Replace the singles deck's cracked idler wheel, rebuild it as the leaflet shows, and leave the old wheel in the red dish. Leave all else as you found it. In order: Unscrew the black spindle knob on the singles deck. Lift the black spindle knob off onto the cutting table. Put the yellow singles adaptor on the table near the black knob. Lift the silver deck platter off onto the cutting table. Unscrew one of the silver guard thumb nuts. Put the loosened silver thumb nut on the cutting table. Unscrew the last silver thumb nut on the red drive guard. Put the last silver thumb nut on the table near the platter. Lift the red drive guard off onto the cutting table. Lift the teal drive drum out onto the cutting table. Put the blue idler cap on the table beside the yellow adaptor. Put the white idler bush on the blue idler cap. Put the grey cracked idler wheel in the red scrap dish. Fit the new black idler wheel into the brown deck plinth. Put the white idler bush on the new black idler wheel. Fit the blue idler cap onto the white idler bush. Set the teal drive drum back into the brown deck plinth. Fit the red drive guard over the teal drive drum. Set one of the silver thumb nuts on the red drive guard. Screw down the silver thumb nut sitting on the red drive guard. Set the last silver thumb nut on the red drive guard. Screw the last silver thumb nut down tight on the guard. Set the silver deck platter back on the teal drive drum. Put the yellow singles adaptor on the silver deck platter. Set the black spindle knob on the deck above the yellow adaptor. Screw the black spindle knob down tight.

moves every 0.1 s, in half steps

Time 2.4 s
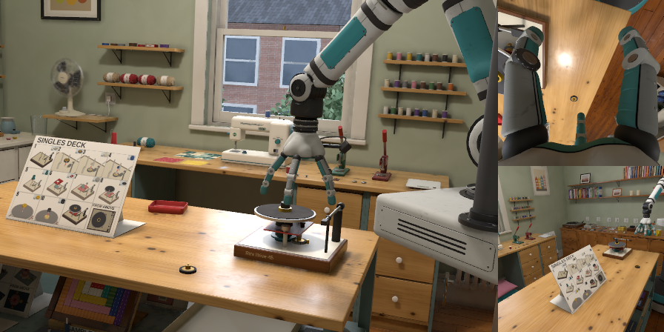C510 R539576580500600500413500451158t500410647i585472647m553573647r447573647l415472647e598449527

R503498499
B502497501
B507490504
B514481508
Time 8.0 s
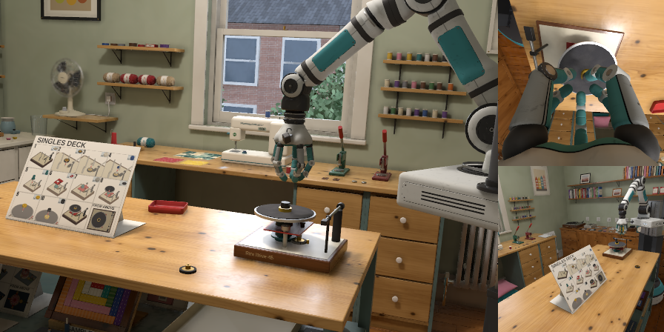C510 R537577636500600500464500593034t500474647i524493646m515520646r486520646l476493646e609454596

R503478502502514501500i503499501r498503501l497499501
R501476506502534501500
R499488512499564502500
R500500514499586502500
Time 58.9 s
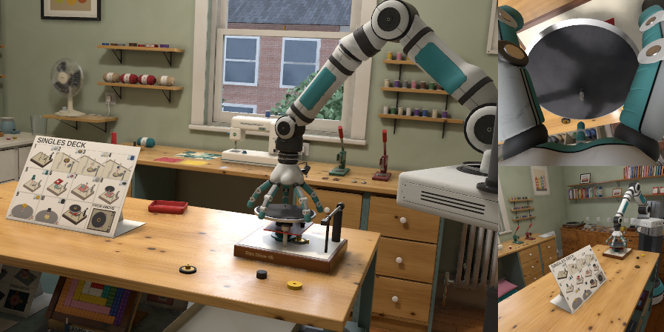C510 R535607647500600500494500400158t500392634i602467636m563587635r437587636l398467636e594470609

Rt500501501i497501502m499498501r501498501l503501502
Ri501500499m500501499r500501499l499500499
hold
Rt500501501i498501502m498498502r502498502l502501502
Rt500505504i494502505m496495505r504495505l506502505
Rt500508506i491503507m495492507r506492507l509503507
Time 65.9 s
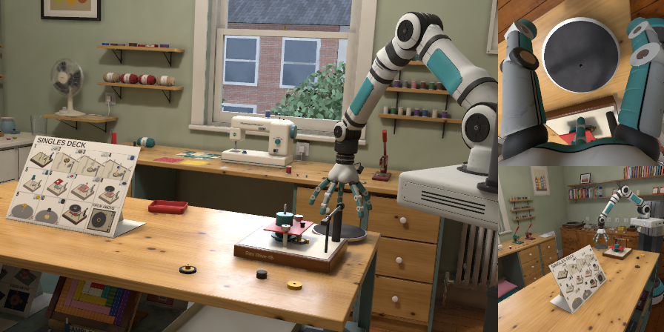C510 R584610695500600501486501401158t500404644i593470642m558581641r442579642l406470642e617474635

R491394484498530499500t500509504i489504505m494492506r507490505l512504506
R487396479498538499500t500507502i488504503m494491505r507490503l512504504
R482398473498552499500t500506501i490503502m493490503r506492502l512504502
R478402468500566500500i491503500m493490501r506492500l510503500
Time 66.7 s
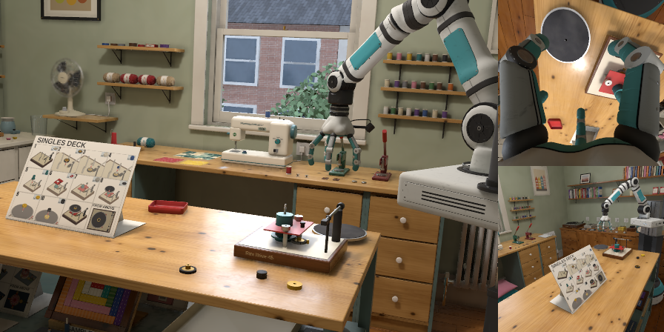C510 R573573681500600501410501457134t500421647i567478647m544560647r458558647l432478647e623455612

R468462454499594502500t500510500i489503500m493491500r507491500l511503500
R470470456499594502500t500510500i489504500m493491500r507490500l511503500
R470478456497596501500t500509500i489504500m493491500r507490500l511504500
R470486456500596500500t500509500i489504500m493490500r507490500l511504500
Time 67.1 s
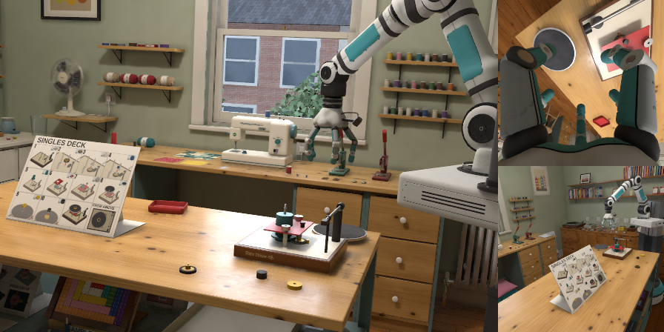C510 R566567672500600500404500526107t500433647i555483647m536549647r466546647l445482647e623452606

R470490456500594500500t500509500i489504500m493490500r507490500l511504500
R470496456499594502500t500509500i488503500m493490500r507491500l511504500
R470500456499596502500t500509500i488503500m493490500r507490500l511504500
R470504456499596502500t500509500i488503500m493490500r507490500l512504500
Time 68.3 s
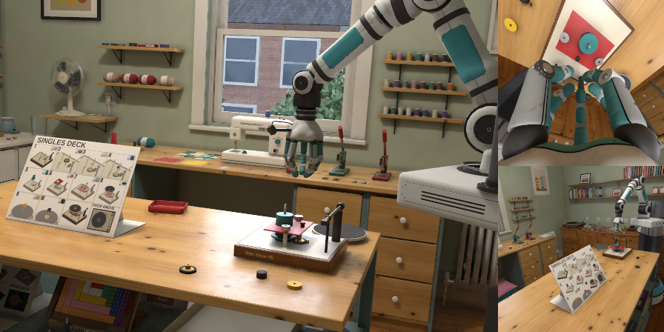C510 R545575644501600500567500575031t500469647i518494647m512517647r489515647l482494647e614453598

R470534456502596501500t500512499m496495499l504501499
R470540456500596500500t500512500m498497500l503501500
R470548456499594502500t500501499i496501498m497496498r503497498l504501498
R473556458499590502500t500499500i499500500m500499500r501500500l501500500
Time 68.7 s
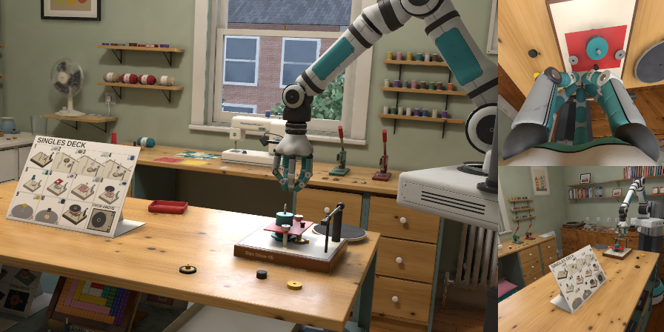C510 R537586633500600500600500505016t500481646i513496646m508512646r492511646l486495646e607456597

R481556471500564500500t500501500m500500501
R493550486502532501500m500501501r499501501
R499530494501512503500t500504500
Rt500502499i496502498m497496498r502496498l504502498
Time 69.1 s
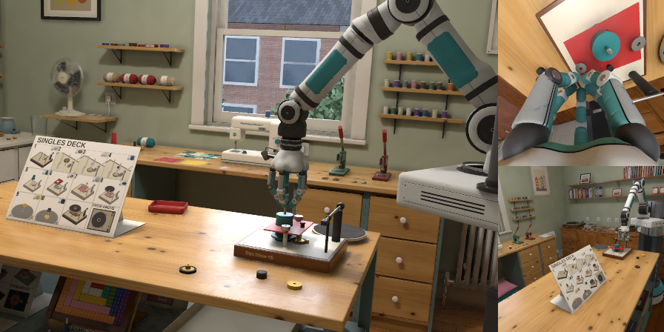C510 R535595630500600500598500482015t500483646i514495646m509512647r492512646l486495646e601460598

R504498501t500509495i486505492m491487492r509488492l515505492
Rt500502500i501500500m501500500r499500500l500500501
Rt500502499i497501498m498497497r502497498l503501498
Rt500500501i500501500m500500499r500499500l499501500
Rt500500501i503499501m501502501r498502501l496500501
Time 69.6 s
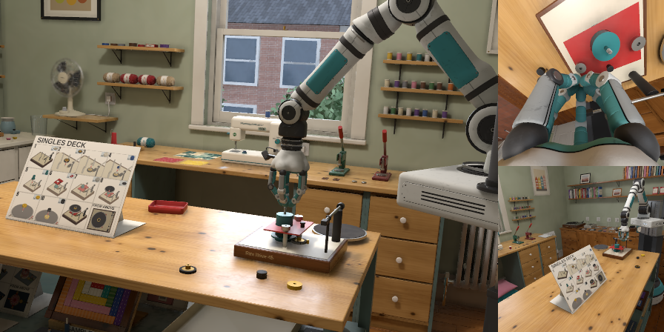C510 R535595630500600500598500482009t500486645i510496644m507509645r493509645l490496645e601460598

Rt500501500i500501500m499499500r501499500l501501500
Rt500500501i504499502m502502502r498503502l497499502
Ri502500501m501501501r499502501
R503512499
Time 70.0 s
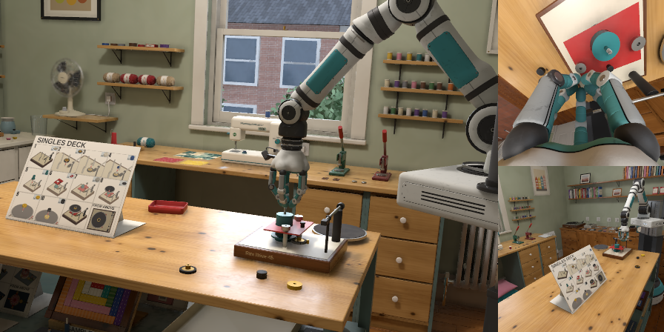C510 R535595630500600500598500482013t500485647i513496646m508511646r491512647l487495647e601460598

R501532498l499500500
R500546500
R502550501
R504542501
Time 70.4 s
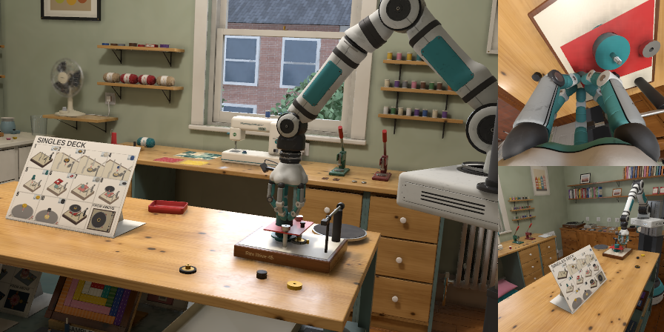C510 R535605630500600500598500482013t500485647i513496646m508511647r491512647l486495646e596464601

R506530499
R503522499
R503520499500498500500
R503512499500464500500
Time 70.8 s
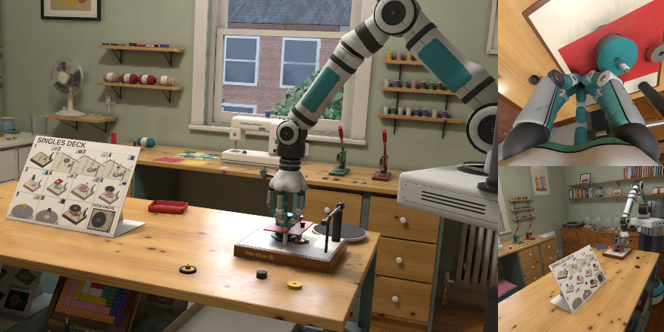C510 R535609630500600500599500483014t500485647i513497646m509512647r491513647l487496646e593467602

R503512499500422500500l499499501
R503512499500398500500i501498502r501499500
R504512501500392500500l498499502
R504512501501390498500i501497502
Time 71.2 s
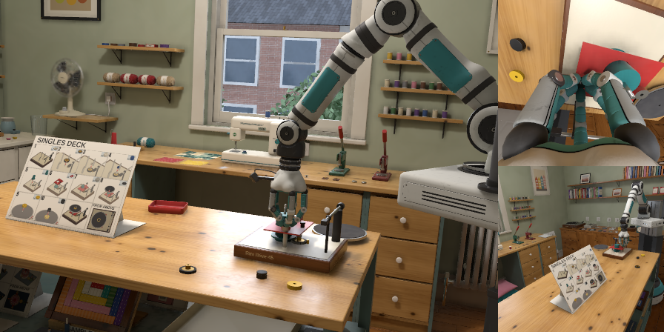C510 R535608630500600500583500556014t500485647i513497646m509512647r490512647l487495646e593467602

R504512501501390498500r502499499
R504512501500390500500i502497502
R504512501498392499500i502496502r503499499l498500502
R504512501500392500500
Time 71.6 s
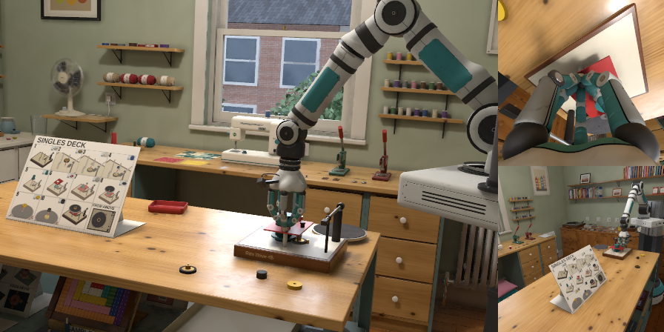C510 R535608630500600500518500598014t500485647i513496646m509512647r491512647l487495646e593467602

R503512499500390500500i503496502l497500502
R503512499500390500500r502499499
R504512501500390500500
R504512501500392500500l497501503
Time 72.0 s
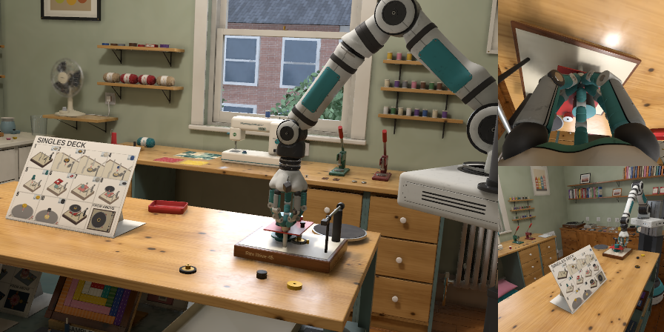C510 R535608630500600500450500587014t500485647i513495646m509512647r492512647l487494646e593467602

R504512501501392498500i503497503
R506512499501390498500i503497503l496502503
R504514498500390500500i503497502r499500500
R504514501500392500500l494502502
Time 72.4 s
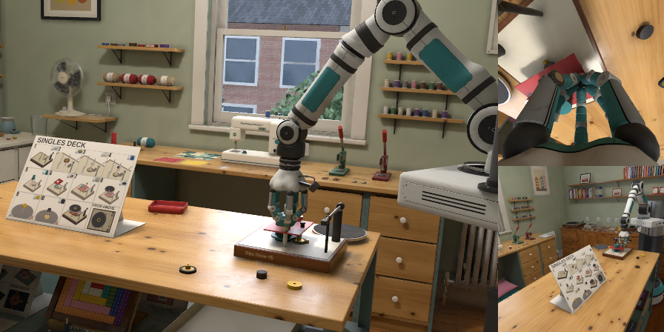C510 R535608630500600500401500515013t500485647i513495647m509512647r492511646l488495647e593467602

R504514501500392500500i504497502
R504514501500390500500
R504514501500390500500l493502503
R504514501501390498500
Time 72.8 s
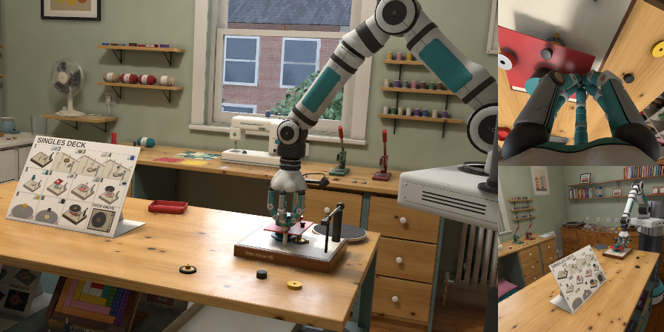C510 R535608630499600500415499447013t500485647i514496646m509512647r492512646l488495646e593467602

R504514501501392498500
R502512501500392500500i504496503r499500501l492502503
R503512502500390500500
R503512502500390500500l491502503
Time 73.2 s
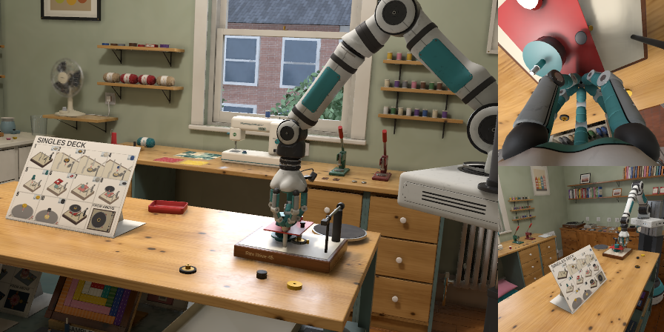C510 R535608630500600500489500401013t500485647i514496646m509512647r492512646l487496646e593467602

R503514499500392500500
R503514499500392500500
R503514502500390500500l500499500
R503508502500404500500l505498499
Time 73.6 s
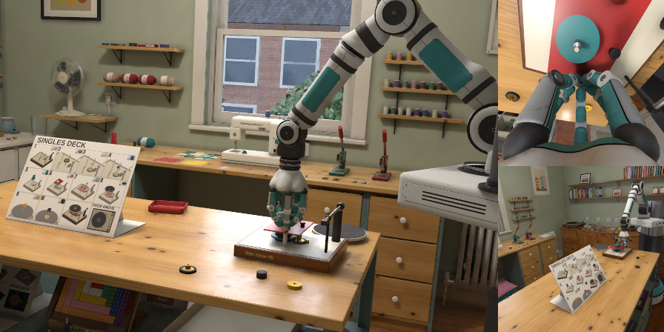C510 R535608630500600500562500422013t500485647i514496646m509512647r491511646l481497649e593467602

R503496502500444500500i504495504l506498498
R502486501500494500500
R502486501500550500500i502498502l502500499
R503492499502588501500i497502498
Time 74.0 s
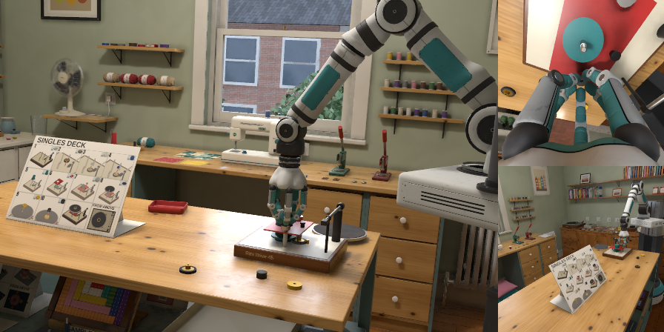C510 R535607630500600500554500416014t500485647i518492650m509512647r491512647l485495647e594466601

R504496498502604501500i496503497
R504498498499608502500
R503498499499608502500
R503498502500608500500
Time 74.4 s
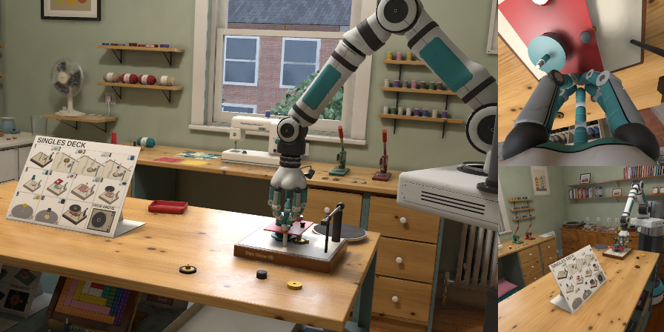C510 R535606630500600500478500403014t500485647i514495647m509512647r491512647l486495647e595466601

R503498499500608500500
R503500499500608500500
R503500499500608500500
R503498499500608500500
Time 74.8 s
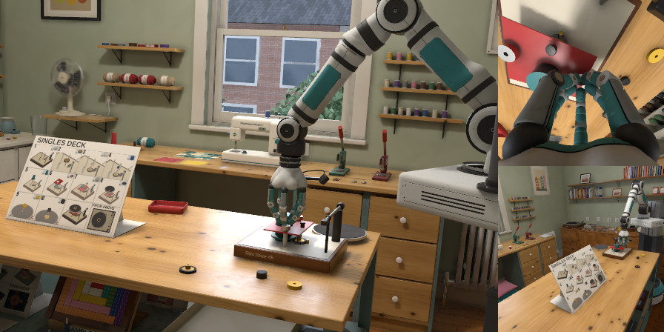C510 R535607630500600500414500448014t500485647i514495647m509512647r491512647l486495647e594466601

R503498499500608500500
R503498499500608500500
R503498499500606500500
R503498499499606502500
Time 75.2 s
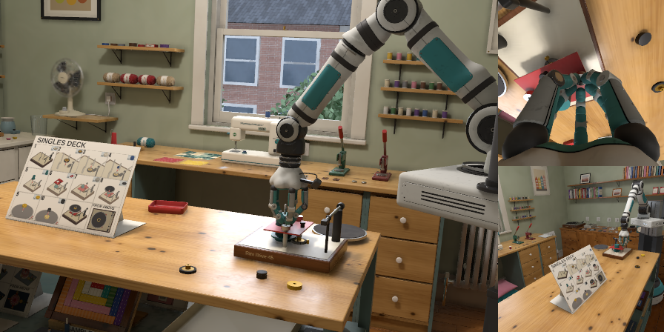C510 R535606630500600500403500525014t500485647i514495647m509512647r491512647l486495647e594466601

R503498499499608502500
R503498502500608500500
R502498501500608500500
R503500499500608500500
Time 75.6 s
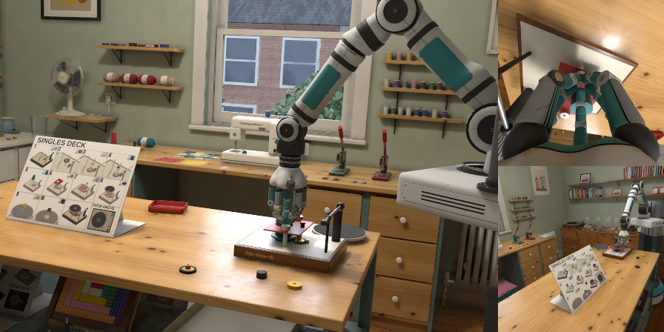C510 R535606630500600500451500587014t500485647i514495647m509512647r491512647l486495647e594466601

R503498499500608500500
R503498499500608500500
R503498499500608500500
R503498499500608500500
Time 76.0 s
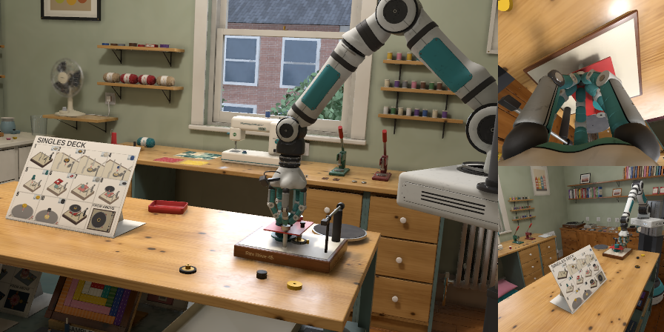C510 R535607630501600500529500596014t500485647i514495647m509512647r491512647l486495647e594466601

R503498499502608501500
R503498499502606501500
R503498499500606500500
R503498499500608500500
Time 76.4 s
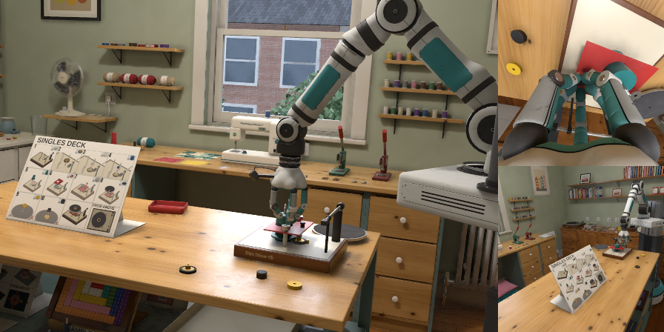C510 R535606630501600500588500547014t500485647i514495647m509512647r491512647l486495647e594466601

R503498499500608500500
R503498499500608500500
R503498499502580501500
R503498499502536501500
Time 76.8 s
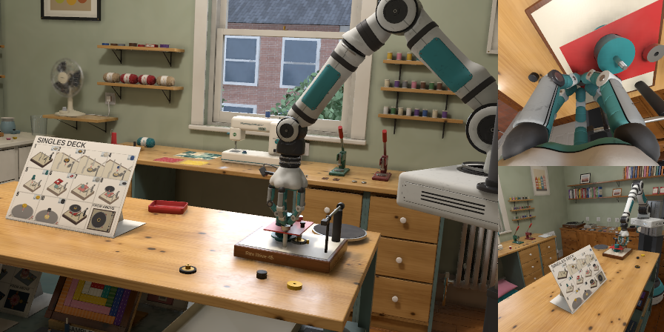C510 R535607630500600500599500483014t500485647i514495647m509512647r491512647l486495647e594466601

hold
hold
R504508501500500500500
R504518501500494500500
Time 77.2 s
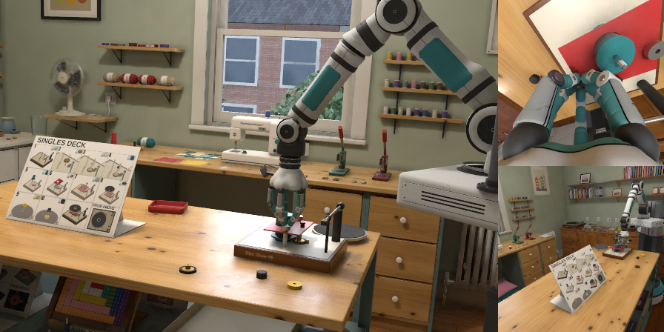C510 R535608630500600500598500482014t500485647i514495647m509512647r491512647l486495647e594466601

R502514501500456500500
R503504499500414500500
R503504499500394500500r502500500
R503504499500392500500
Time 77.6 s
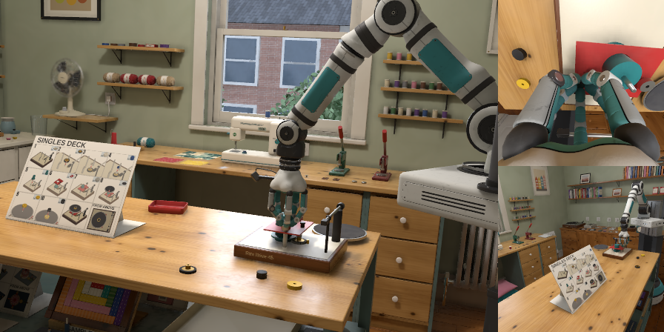C510 R535608630500600500591500542014t500485647i514495647m509512647r490512647l486495647e593467602

R503504499500392500500
R503504499500390500500r502501500
R503504499500390500500r503501499l500501500
R503504499500390500500
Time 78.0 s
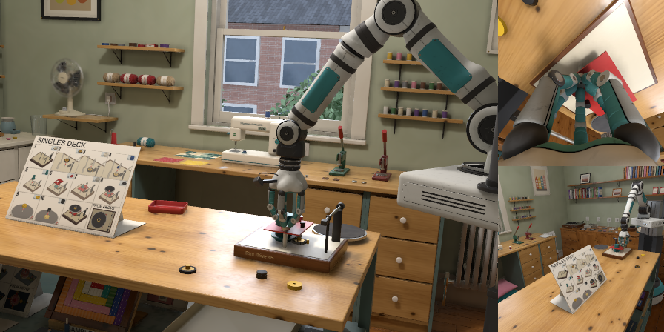C510 R535608630500600501533499594014t500485647i514495647m509512647r490512647l486495647e593467602

R503504499498390499500
R504504501498390499500
R504504501500392500500
R504504501500392500500r502500500l500502500
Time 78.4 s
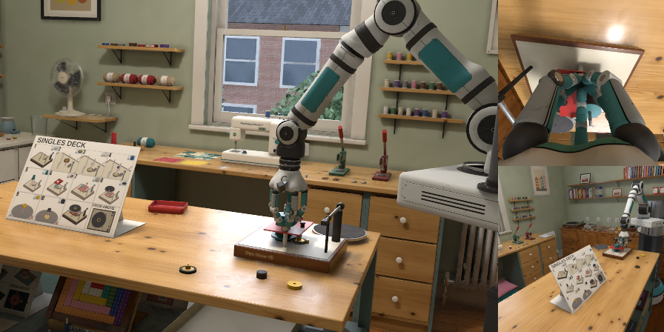C510 R535608630500600500456500590014t500485647i514496647m508512647r492513646l486494647e593467602

R503504499500390500500r500499500
R503504499500390500500
R504504501500390500500
R504504501500392500500l500503500
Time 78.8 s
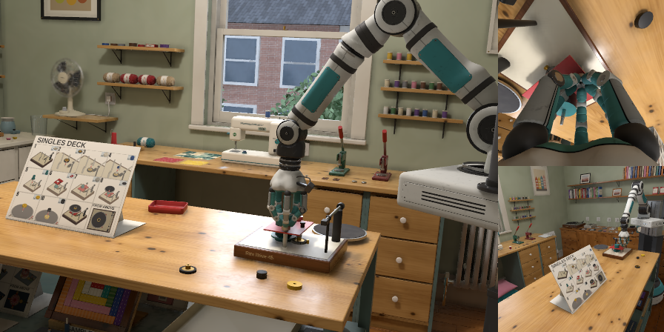C510 R535608630500600500405500530014t500485647i514496647m508512647r492513647l486495647e593467602

R504504501500392500500
R504504501500390500500i500499500m500501500r499498500
R502504501500390500500
R502504501500390500500l500503500
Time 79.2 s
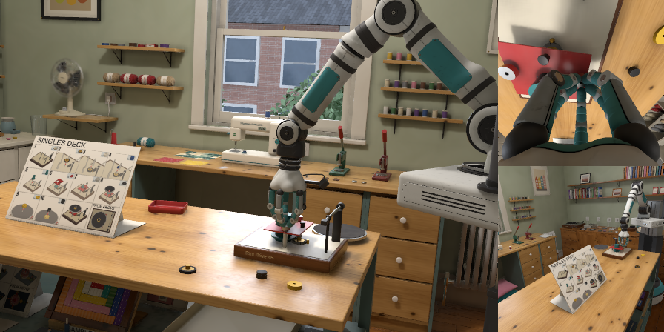C510 R535608630500600500412500453014t500485647i515496647m508512647r492512647l487495646e593467602

R503504499500390500500
R504504501500392500500r498498500
R504504501502392501500m500499500l499502500
R503504499502390501500t500499500
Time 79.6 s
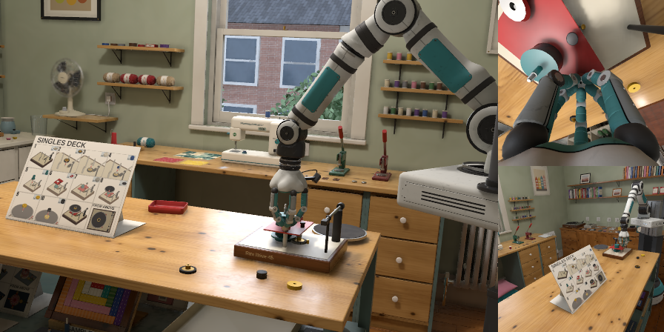C510 R535608630500600500472500404014t500486647i515496647m508513647r491512647l486496647e593467602

R503504499500390500500i499499500
R504504501500390500500m501499500
R503504502500390500500
R503504502500392500500i499498500m501498500l499501500
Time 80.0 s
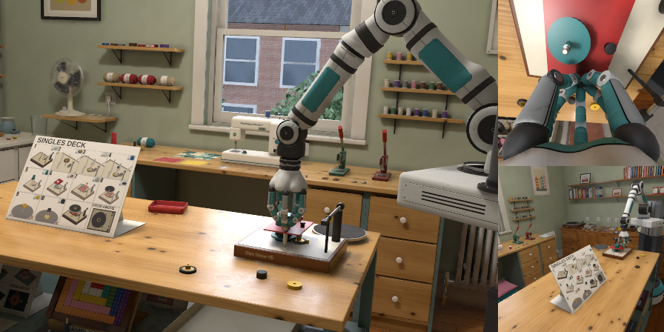C510 R535608630500600500550500413014t500485646i514496647m508513647r491511647l486497647e593467602

R502498501500412500500r499499500
R503490499502452501500m502498500l499500500
R503484499502504501500i499500500
R503486499500560500500i500501500m501498499r501501500l501499500
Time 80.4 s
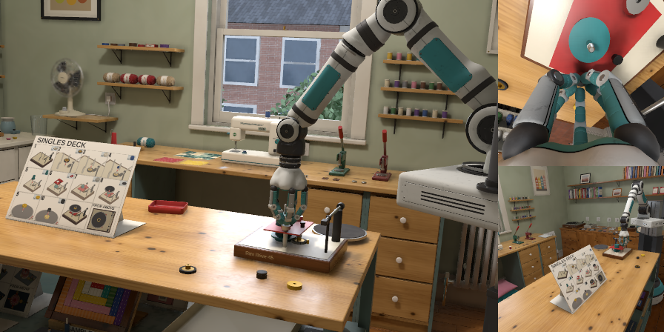C510 R535607630500600500570500429014t500485646i514494647m510512647r490511647l485497647e594466601

R504494501500594500500m499500500l501499500
R503498499500606500500
R503498499500608500500m499501500
R503498499500608500500
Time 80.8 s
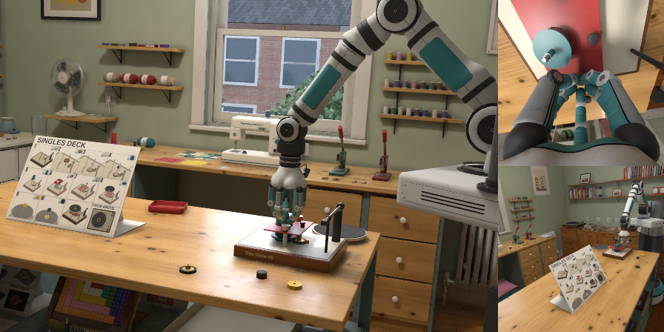C510 R535606630500600500494500400014t500485646i514495647m509512647r491512647l486496647e595466601

R503498499500608500500
R503498499500608500500
R503498499500608500500
R503498499500608500500
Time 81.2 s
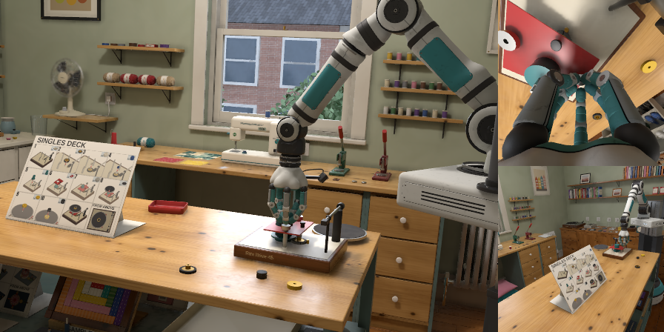C510 R535606630500600500424500435014t500485646i514495647m509512647r491512647l486496647e595466601

R502498501500608500500
R502498501500608500500
R503498499500608500500
R503498499500608500500
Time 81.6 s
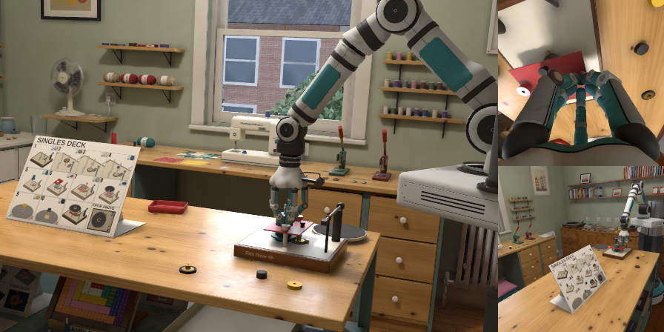C510 R535606630500600500400500510014t500485646i514495647m509512647r491512647l486496647e594466601

R503498499500606500500
R503498499500606500500
R503498499500608500500
R503498499502608501500
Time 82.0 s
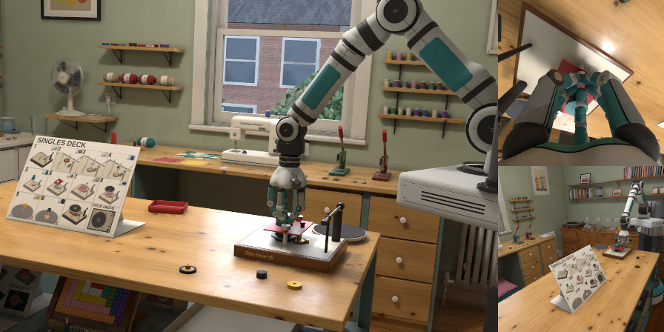C510 R535606630501600500430501571014t500485646i514495647m509512647r491512647l486496647e594466601

R503498499502608501500
R503498499500608500500
R504498501499608502500
R504498501499608502500
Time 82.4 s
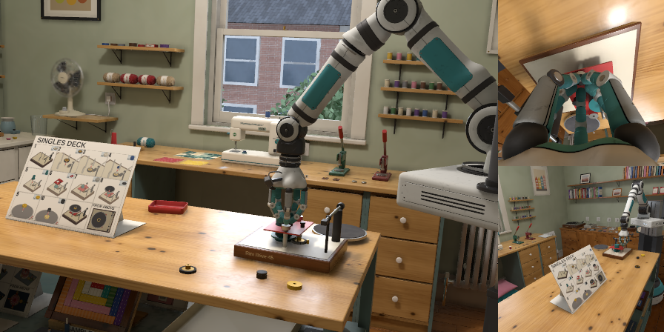C510 R535606630500600500513500599014t500485646i514495647m509512647r491512647l486496647e595466601

R503498499500608500500
R502498501500608500500
R503498499500606500500
R503498499500606500500
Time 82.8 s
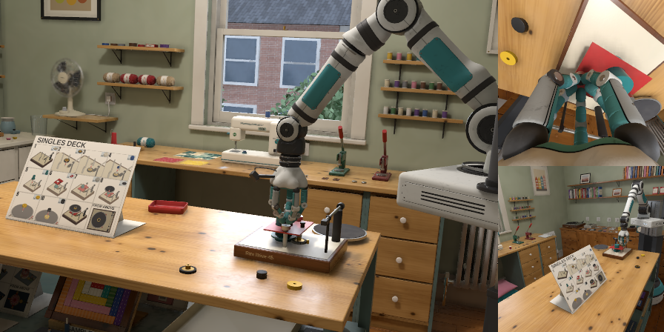C510 R535606630500600500580500560014t500485646i514495647m509512647r491512647l486496647e595466601

R503498499500608500500
R503498499500608500500
R503498499500604500500
R503498499500572500500
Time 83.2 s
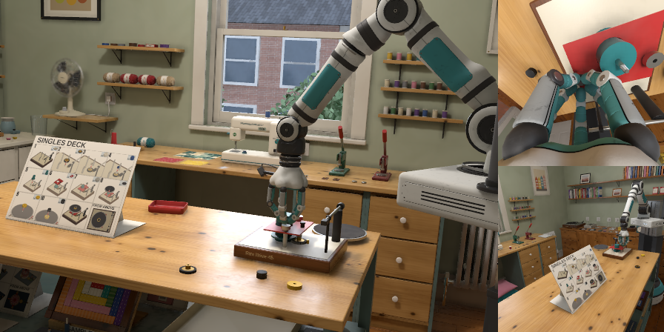C510 R535606630500600499599500488014t500485646i514495647m509512647r491512647l486496647e595466601

R503498499502530501500
hold
R503498499500500500500
hold
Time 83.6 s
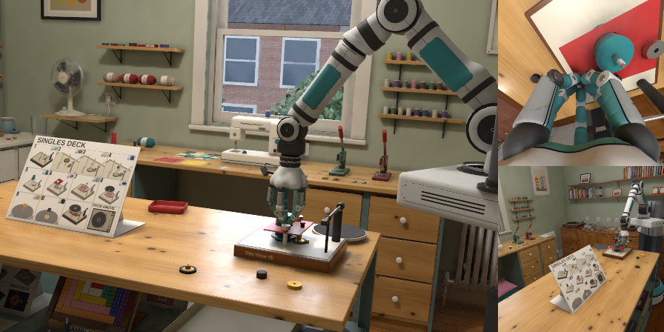C510 R535606630500600500598500482014t500485646i514495647m509512647r491512647l486496647e595466601

hold
R503506499
R503516499500496500500
R503516499500464500500
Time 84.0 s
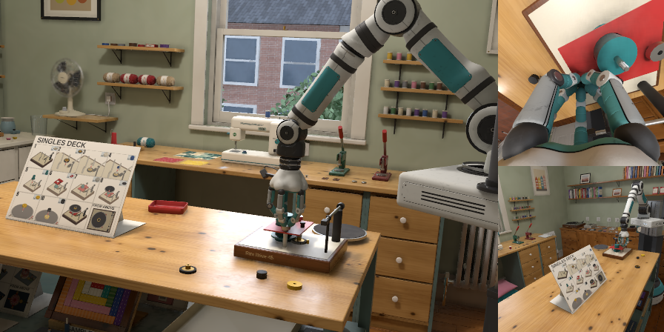C510 R535608630500600500599500486014t500485646i514495646m508512647r491512647l486496647e594467602

R502504501500422500500
R503504499500398500500
R503504499500392500500t500501500
R503504499500390500500r501500500
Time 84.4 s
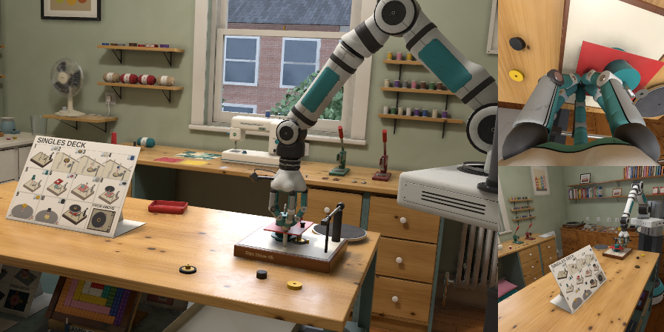C510 R535608630501600500583500556014t500485647i514496646m508512647r491512647l486495647e593467602

R503504499500390500500i501500500
R503504499499390502500
R503504499499392502500m501499500r502501500
R503504499500392500500
